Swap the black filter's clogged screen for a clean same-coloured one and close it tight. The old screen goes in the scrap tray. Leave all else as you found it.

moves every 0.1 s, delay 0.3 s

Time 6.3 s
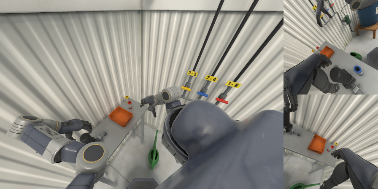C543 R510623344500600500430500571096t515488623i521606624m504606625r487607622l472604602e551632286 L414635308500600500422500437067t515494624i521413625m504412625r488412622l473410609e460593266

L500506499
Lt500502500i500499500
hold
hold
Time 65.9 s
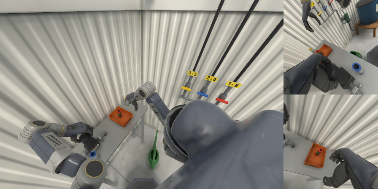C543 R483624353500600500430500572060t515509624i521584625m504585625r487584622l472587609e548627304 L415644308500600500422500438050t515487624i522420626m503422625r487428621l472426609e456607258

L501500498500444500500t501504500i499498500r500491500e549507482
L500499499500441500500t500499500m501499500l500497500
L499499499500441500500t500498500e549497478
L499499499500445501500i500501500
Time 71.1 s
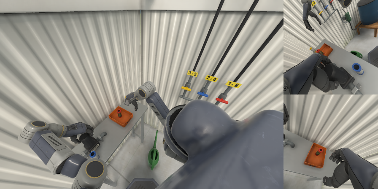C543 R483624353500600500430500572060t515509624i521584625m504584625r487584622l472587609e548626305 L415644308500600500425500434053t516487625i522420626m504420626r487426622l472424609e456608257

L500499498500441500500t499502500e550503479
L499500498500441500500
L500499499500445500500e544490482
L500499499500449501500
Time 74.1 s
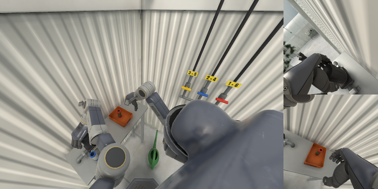C543 R483624353500600500430500572060t515509624i521584625m504584625r487584622l472587609e548626305 L415644308500600500565500576062t515492625i521415626m504415626r487415622l472413609e478589264

L501500499501536499500t501481497i500507499m500504498l500499500
L501500499501549500500t502469492i500513497m500508497
L501500499501556501500i499515497e534522466
L500499498500555501500t502469492i499519497m501513498r500504500l500503500
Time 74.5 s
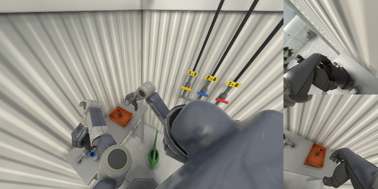C543 R483624353500600500430500572060t515509624i521584625m504584625r487584622l472587609e548626305 L415644308501600500573500568050t515487625i521421626m504422626r487425622l472423609e481590262

L499499498500550501500m501514497e512520475
L498499499500547501500i500520497e501522481
L499499499500547500500t501470492
L500499499500547500500
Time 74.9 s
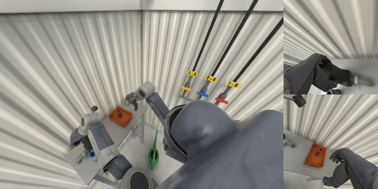C543 R483624353500600500430500572060t515509624i521584625m504584625r487584622l472587609e548626305 L415645308501600500600499497048t516483624i521419625m503420625r487425622l472424609e495599249

L500499499500547500500
L500499499500549500500
L500499499501552500500
L500499500501557499500e454507520
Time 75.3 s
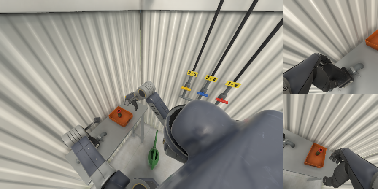C543 R483624353500600500430500572060t515509624i521584625m504584625r487584622l472587609e548626305 L415645308500600500575499433048t516484624i521421626m504422626r487429622l472426609e494607243

L500500500500560499500
L500500500500560499500e449490527
L500499499500556499500
L500499499500550499500e458486518
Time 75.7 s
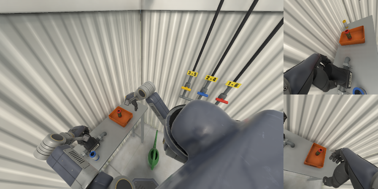C543 R483624353500600500430500572060t515509624i521584625m504584625r487584622l472587609e548626305 L415645308500600500507500400048t516484624i521421626m504422626r487429622l472426609e478613248

L500499499500535499500t500468491m501511497
L500499498500516499500
hold
hold
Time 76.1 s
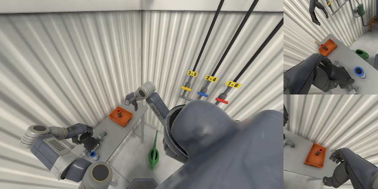C543 R483624353500600500430500572060t515509624i521584625m504584625r487584622l472587609e548627305 L415645308499600500432500427048t517484624i521421626m504422626r487429622l472426609e459609257

hold
L500498499t500484497i499509499m500506499
Lt501500500i500500501m500501500
Lt500501500i500498500m500499500r500498500l500498500
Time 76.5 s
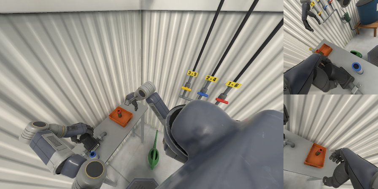C543 R483624353500600500430500572060t515509624i521584625m504584625r487584622l472587609e548627305 L415645308500600500422500437048t516484624i522421626m504422626r487429622l472426609e456608257

L500498498500498500500t500502500i500497500m500497500r500497500l500497500
L500498498500482500500t500503500i500496500m500496500r500495500l500495500
L501499498500464500500t500508500i500493500m500492500r500488500l500488500e530507491
L502500498500451500500t499506500i500496500m500495500r500488500l501491500
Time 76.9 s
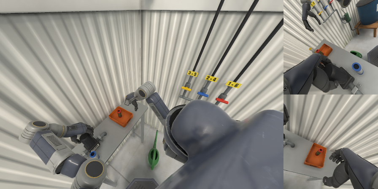C543 R483624353500600500430500572060t515509624i521584625m504585625r487584622l472587609e548627305 L415645308500600500422500437051t516486624i522420626m504421626r487428622l472426609e456607258

L501500498500444500500t499503500i499499499e549507481
L500499498500441500500l500498500
L500499499500441500500l500498500e549497479
L499499499500444500500
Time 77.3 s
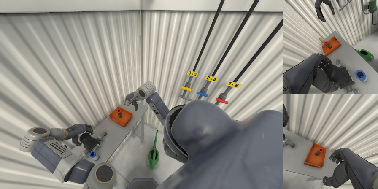C543 R483625353500600500430500572060t515509624i521584625m504585625r487584622l472587609e548627304 L415645308500600500459500409064t516492624i522413626m504414626r487417622l472414609e467610254

L500499499500448500500
L500500499500452501500t500499500e529480496
L501500500499455501500
L501499500499456500500
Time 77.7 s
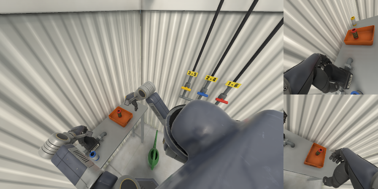C543 R483625353500600500430500572060t515509624i521584625m504585625r487584622l472587609e548627305 L414645308501600500543500410063t515492624i521415625m504414626r487414622l472412609e487610245

L500499500500455500500
L500499500500453500500
L500499500499450500500
L499499499499445500500
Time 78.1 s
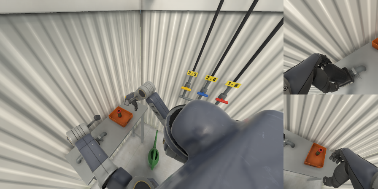C543 R483625353500600500430500572060t515509624i521584625m504584625r487584622l472587609e548626305 L415645308501600500591499459063t515492624i521415625m504414626r487414622l473412609e497601245

L499499498500445501500
L499499498500451501500e463476532
L499499498500464500500
L500499499500482500500
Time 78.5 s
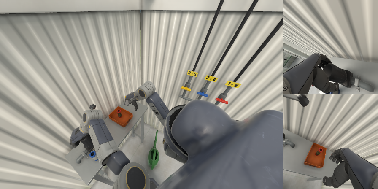C543 R483624353500600500430500572060t515509624i521584625m504584625r487584622l472587609e548627305 L415645308501600500595499532062t515492624i521415625m504414626r487414622l473412609e490596255

hold
L501499498
hold
hold
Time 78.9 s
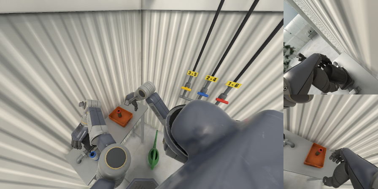C543 R483625353500600500430500572060t515509624i521584625m504585625r487584622l472587609e548627304 L415645308499600499565501576062t515492624i521415625m504414626r487414622l473412609e478588264

L499501499501500499500t500492500i500508500m500508499r500508500l500507500
Lt500488500i500513500m500512499r500512500l500511500
L500501498t500488500i500512500m500512500r500512500l500511500
L501500498500503500500t500498500i500499500m500498500r500503500l500503500
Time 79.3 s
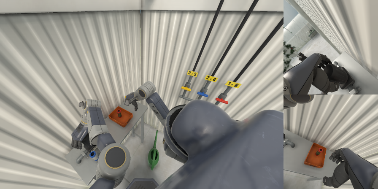C543 R483624353500600500430500572060t515509624i521584625m504584625r487584622l472587609e548627304 L415644308500600500565501576062t515492624i521415625m504414626r487414622l473412609e478588264

L501500499500519500500t501486498i500504499m500499499
L501501499500536500500t501474494i500510498m500502498e530517479
L500500498501549500500t501470493i500516497m500507498
L500499498501556500500t501473494e534521467
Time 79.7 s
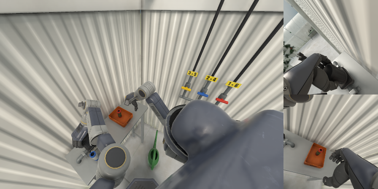C543 R483624353500600500430500572060t515509624i521584625m504584625r487584622l472587609e548627304 L414645308500600500566500575050t516487625i521422626m504422626r487426622l473423610e478589264

L499499498500555501500t502471492i499521496m501512498r500504500l500504499
L498499498500550501500e512520475
L498499498500547501500t502470492r500504500
L499499499500547501500e496518488
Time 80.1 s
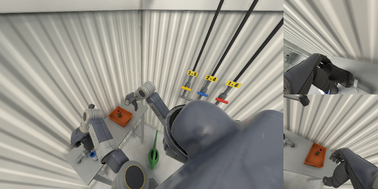C543 R483624353500600500430500572060t515509624i521584625m504584625r487584622l472587609e548626305 L415645308501600501599498517048t516483624i521420625m504420625r487423622l473422610e492597252

L499499499501546500500
L499499499501547500500
L499499499501549500500
L499499499500553500500
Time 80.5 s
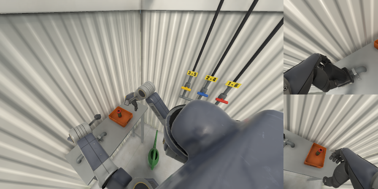C543 R483624353500600500430500572060t515509624i521584625m504585625r487584622l472587609e548626305 L415645308500600500585499447048t516484624i521421625m504422625r487428622l473426609e495605244

L500499500500557500500t500468492i500519497e455506520
L500499500501559499500
L500499499501560499500e449490527
L500499499501557499500
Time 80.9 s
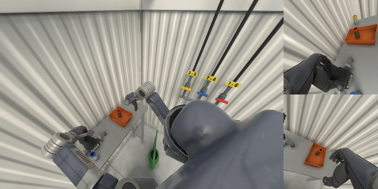C543 R483624353500600500430500572060t515509624i521584625m504584625r487584622l472587609e548626305 L414645308500600499528499404047t517484624i521421625m504422625r487428622l473426609e483612245

L500499499500549499500e457487518
L500499499500535499500
L500499499500517499500
hold
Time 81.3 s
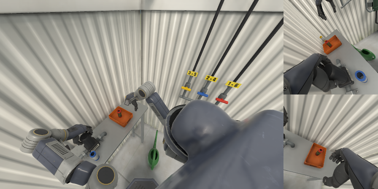C543 R483624353500600500430500572060t515509624i521584625m504584625r487584622l472587609e548626305 L415645308499600500445500416047t517484624i522421625m504422625r487428622l473426609e463610255

hold
hold
L500498499t499483497i499510499m500505499
Lt499500500i500501500m500501500
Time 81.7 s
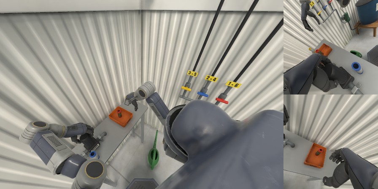C543 R483624353500600500430500572060t515509624i521584625m504584625r487584622l472587609e548626305 L415645308499600501422500438047t516484624i522421625m504422625r487428622l473426609e456608257

Lt500502500i500499500m500499500r500498500l500498500
L500498499500497499500t500502500i500497500m500497500r500497500l500497500
L500498498500481499500t500503500i500496500m500496500r500495500l500495500
L501499498499464499500t499508500i500492500m500492500r500488500l500488500e530506492
L502499498499451499500i500496500m500495500l501492501
L501499497500444500500t499504500e549507481
L500499497500441500500t499499500l500498500
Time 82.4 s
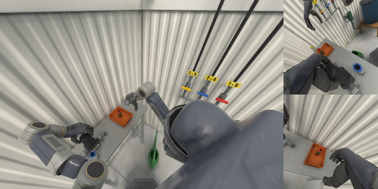C543 R483624353500600500430500572060t515509624i521584625m504584625r487584622l472587609e549626304 L415645308500600501430501429054t516488625i522418626m504419625r487425622l473423609e458609256

L500500498499441500500e549497479
L500500499500445500500i499501500
L500500500500449500500e537483490
L500500499499452500500
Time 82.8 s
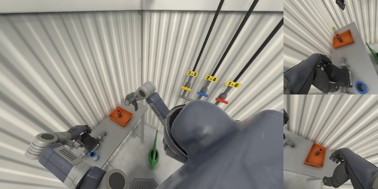C543 R483624353500600500430500572060t515509624i521584625m504584625r487584622l472587609e548626305 L415645308501600500502500400065t516494625i522414626m504414625r487415622l473414610e478611249

L501499500499454501500
L501499500499455501500
L500499500499456500500
L499499500500455500500
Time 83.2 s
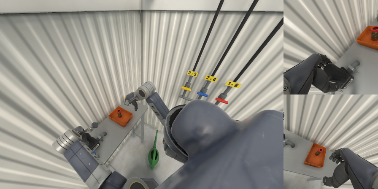C543 R483624353500600500430500572060t515509624i521584625m504584625r487584622l472587609e548626305 L414645308501600500572499431063t515492625i521415626m504414625r487415622l473413609e494605244

L500499500500452500500
L500500499500446500500
L499499499499445500500e466476535
L499499499499450500500
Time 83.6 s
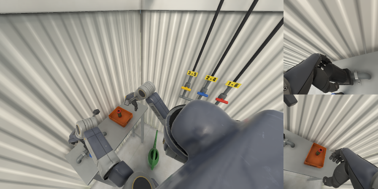C543 R483624353500600500430500572060t515509624i521584625m504584625r487584622l472587609e548626305 L414645308501600500600499491063t515492625i521415626m504414625r487415622l473413609e495599248

L499498499500462500500
L499499497500481500500
L500499497501495500500
hold
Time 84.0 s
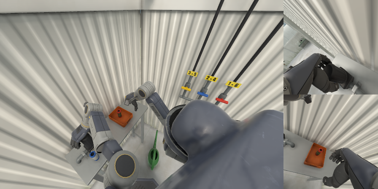C543 R483624353500600500430500572060t515509624i521584625m504584625r487584622l472587609e548626305 L415645308500600500577500564063t515492625i521415626m504414625r487415622l473413609e482591261

L501499499
hold
Lt500499500i500502500m500503500r500502500l500503500
L500501499t500490500i500510500m500511500r500511500l500511500
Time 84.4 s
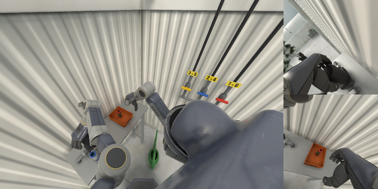C543 R483624353500600500430500572060t515509624i521584625m504584625r487584622l472587609e548626305 L414645308500600500565500576063t515492625i521415626m504414625r487415622l473413609e478589264

Lt500489500i500511500m500512500r500512500l500512500
L500501498t500489500i500511500m500510500r500510500l500504500
L500500498500501500500t500498499i500502499m500500499l500503500
L501500499500515499500t501485498i500507499m500503499
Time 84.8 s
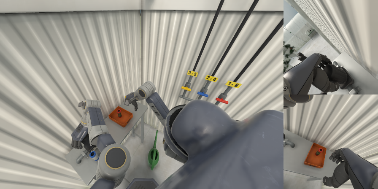C543 R483624353500600500430500572060t515509624i521584625m504584625r487584622l472587609e548626304 L414645308500600500565500576058t515490625i521418626m504418626r487417622l473417609e478589264

L501501499500533499500t501473495i500512498m500506498e528513482
L501500498500547500500t502468493i500517497m500509498
L501500498501555500500t501470493e535520467
L500500498501555501500t501469492i499520496m501512497r500503500l500503500
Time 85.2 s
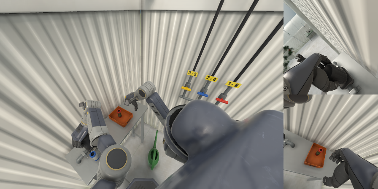C543 R483624353500600500430500572060t515509624i521584625m504584625r487584622l472587609e548626305 L415645308501600500572499570050t516487624i521421625m504422625r487427622l473424609e480590262

L499500498501551501500i499521496e515520474
L499500498500548500500e504521480
L499500498500546500500
L499500498501546500500
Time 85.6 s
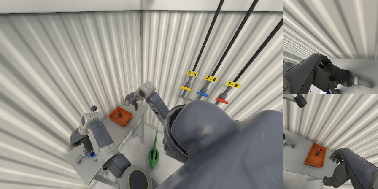C543 R483624353500600500430500572060t515509624i521584625m504585625r487584622l472587609e548627305 L415646308501600500600499501048t516484624i521421625m504422625r487428622l473425609e494598249

L499500498501547500500
L499500498501549500500
L499500499501551500500
L499500499500555500500e456509518
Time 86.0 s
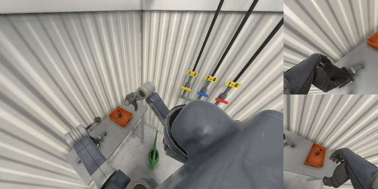C543 R483625353500600500430500572060t515509624i521584625m504584625r487584622l472587609e548627305 L415646308501600500577499436048t516485624i521422626m504422625r487430622l472428609e494606243

L499500499500559499500
L499500499501560499500e448494526
L499500499501557499500e452487525
L500500499501551499500
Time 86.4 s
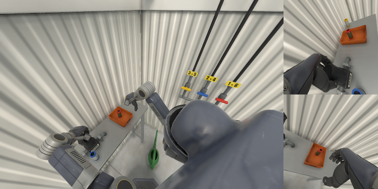C543 R483624353500600500430500572060t515509624i521584625m504584625r487584622l472587609e548627305 L415646308499600499511499401048t516485624i521422626m504422625r487430622l472428609e480613247

L499499499500538499500
L499499498500520499500
Lt499468492i499519496
hold
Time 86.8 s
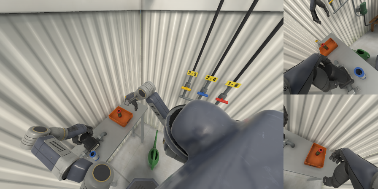C543 R483624353500600500430500572060t515509624i521584625m504584625r487584622l472587609e548626305 L415646308499600500434500425048t517485624i521422626m504423625r487430622l472428609e460609256

hold
L500499499t499481497i499512499m500507499
L500498499t501497500i500502500m500501500
Lt501501500i500499500m500499500r500499500l500499500
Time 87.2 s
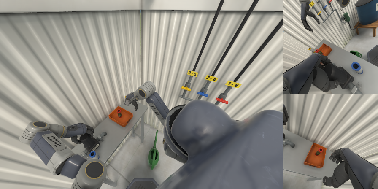C543 R483624353500600500430500572060t515509624i521584625m504584625r487584622l472587609e548626305 L415646308500600500422500438048t516485624i521422626m504422625r487430622l472428609e455608257

L500498499500497500500t501502500i500498500m500498500r500497500l500497500
L500499499500481500500t500503500i500497500m500497500r500495500l500495500e515501498
L500499499500464499500t500506500i500494500m500494500r500491500l500491500
L501499498500451500500t499506500i499492500r500486500l500487500e542508486
L501500497500444500500t499504500i499496500r500489500
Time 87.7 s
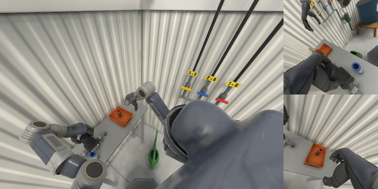C543 R483624353500600500430500572060t515509624i521584625m504584625r487584622l472587609e548626305 L415645308500600500423500436052t517487625i522420626m504421626r487429622l472427609e456608257

L501500498500441500500t499501500i500500499e552503478
L500500498500441500500t499499500
L500499499500445500500i500501500e544489484
L500499499500449500500
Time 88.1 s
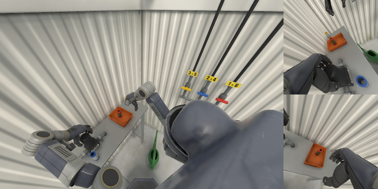C543 R483624353500600500430500572060t515509624i521584625m504584625r487584622l472587609e548627305 L415645308501600500480500402064t516493625i521413626m504415626r487416622l472413609e473611251

L500499499499452500500
L500500500499454501500
L501499500499455501500
L501499500499455500500
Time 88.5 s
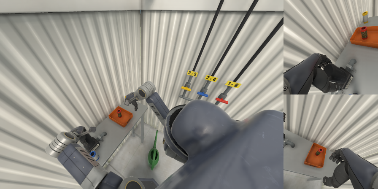C543 R483624353500600500430500572060t515509624i521584625m504584625r487584622l472587609e548626305 L414645308501600501559500419063t515492625i521414626m504415626r487414622l472412609e491607244

L500499500499455500500
L499500499499452500500
L499500499500447500500e475482530
L499499499500445501500
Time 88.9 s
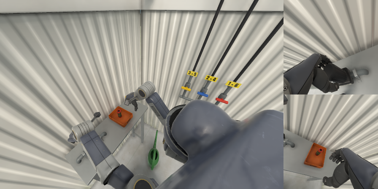C543 R483624353500600500430500572060t515509624i521584625m504584625r487584622l472587609e548626305 L415645308501600500597499475063t515492625i521414626m504415626r487414622l472412609e497600247

L499498499500450501500
L499498498500462500500
L500499498500481500500e481487513
hold
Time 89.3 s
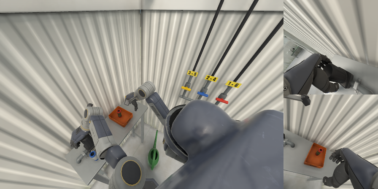C543 R483624353500600500430500572060t515509624i521584625m504584625r487584622l472587609e548626305 L415645308501600500587499549063t515492625i521414626m504415626r487414622l472412609e486593258

hold
hold
hold
Lt500498500i500501500m500503500r500502500l500502500
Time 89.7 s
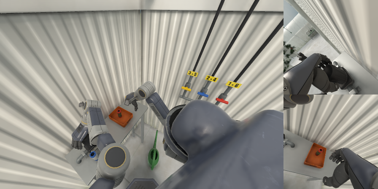C543 R483625353500600500430500572060t515509624i521584625m504584625r487584622l472587609e548627304 L415645308500600500565500576063t515492625i521414626m504415626r487414622l472412609e478588264

L499501499t500490500i500510500m500511500r500511500l500511500
L500501498t500489500i500511500m500512500r500512500l500511500
L500500498501502500500t500489500i500511500m500513500r500512500l500510500
L501499499501517499500t500494499i500502499m500502499r500504500l500503500
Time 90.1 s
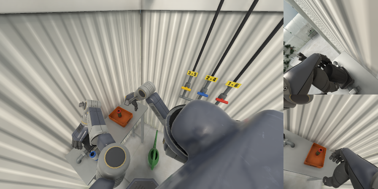C543 R483625353500600500430500572060t515509624i521584625m504584625r487584622l472587609e548627304 L415645308500600500565500576062t515492625i521415626m504415626r487414622l472413609e478588264

L501500499500534499500t501477496i500510498m500505498
L502500499500546500500t502462489i499518496m500509496e535520472
L501500499501552501500t502458486i499522495m500512496
L500500498501553500500t502458486i499525494m501516496r500501500l500501500e528516471
